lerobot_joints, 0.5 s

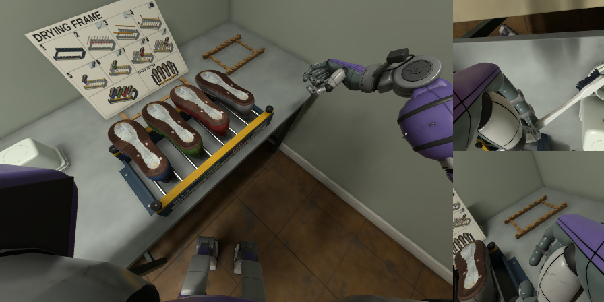R joints 53 50 -27 90 98 -53 20, 544 -182 193, -13 81 -57, 99 12 -5, 13, tips 17 27 107, 17 67 108, 6 44 74, -10 40 66. L joints -41 52 70 51 116 -103 104, 101 638 155, 91 -36 -22, 36 38 85, 0, tips 16 -38 124, 20 -52 125, 5 -52 124, -13 -51 121. Torso joints 468. Base. Head 6 63. Camera 131 6 536, 45 5 -89, 10 -100 0
{"right_j1.pos": 52.8, "right_j2.pos": 49.8, "right_j3.pos": -27.3, "right_j4.pos": 89.6, "right_j5.pos": 98.3, "right_j6.pos": -53.2, "right_j7.pos": 19.9, "right_grip.pos": 13, "right_thumb_x.pos": 17.1, "right_thumb_y.pos": 27.4, "right_thumb_z.pos": 106.6, "right_index_x.pos": 17.4, "right_index_y.pos": 66.6, "right_index_z.pos": 107.9, "right_middle_x.pos": 6.4, "right_middle_y.pos": 43.7, "right_middle_z.pos": 74.3, "right_ring_x.pos": -10.0, "right_ring_y.pos": 40.3, "right_ring_z.pos": 66.1, "left_j1.pos": -40.9, "left_j2.pos": 51.8, "left_j3.pos": 69.6, "left_j4.pos": 50.8, "left_j5.pos": 116.4, "left_j6.pos": -103.5, "left_j7.pos": 103.8, "left_grip.pos": 0, "left_thumb_x.pos": 15.5, "left_thumb_y.pos": -37.7, "left_thumb_z.pos": 123.7, "left_index_x.pos": 20.2, "left_index_y.pos": -52.3, "left_index_z.pos": 124.8, "left_middle_x.pos": 5.2, "left_middle_y.pos": -51.9, "left_middle_z.pos": 124.4, "left_ring_x.pos": -12.6, "left_ring_y.pos": -50.9, "left_ring_z.pos": 120.7, "t1.pos": 467.8, "forward.pos": 0.0, "left.pos": 0.0, "turn_left.pos": 0.0, "pan.pos": 5.7, "tilt.pos": 63.0}

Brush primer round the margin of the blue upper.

{"right_j1.pos": 52.8, "right_j2.pos": 49.8, "right_j3.pos": -27.3, "right_j4.pos": 89.7, "right_j5.pos": 98.3, "right_j6.pos": -53.2, "right_j7.pos": 20.0, "right_grip.pos": 13, "right_thumb_x.pos": 17.1, "right_thumb_y.pos": 27.5, "right_thumb_z.pos": 106.6, "right_index_x.pos": 17.4, "right_index_y.pos": 66.6, "right_index_z.pos": 107.9, "right_middle_x.pos": 6.4, "right_middle_y.pos": 43.8, "right_middle_z.pos": 74.4, "right_ring_x.pos": -10.0, "right_ring_y.pos": 40.3, "right_ring_z.pos": 66.2, "left_j1.pos": -41.6, "left_j2.pos": 51.3, "left_j3.pos": 70.2, "left_j4.pos": 49.3, "left_j5.pos": 116.1, "left_j6.pos": -104.7, "left_j7.pos": 102.0, "left_grip.pos": 0, "left_thumb_x.pos": 17.1, "left_thumb_y.pos": -72.7, "left_thumb_z.pos": 105.2, "left_index_x.pos": 18.8, "left_index_y.pos": -30.5, "left_index_z.pos": 113.1, "left_middle_x.pos": 4.3, "left_middle_y.pos": -45.4, "left_middle_z.pos": 120.9, "left_ring_x.pos": -12.2, "left_ring_y.pos": -47.4, "left_ring_z.pos": 118.8, "t1.pos": 467.8, "forward.pos": 0.1, "left.pos": -0.2, "turn_left.pos": 0.0, "pan.pos": 5.7, "tilt.pos": 62.9}
